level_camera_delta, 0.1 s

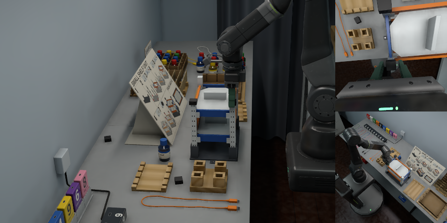R 187 702 1575, -1 100 0, 17 0 99, 42. Base. Camera 936, -2 42 91, 100 5 0

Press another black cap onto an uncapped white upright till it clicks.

R500487500500500500500 B500500500
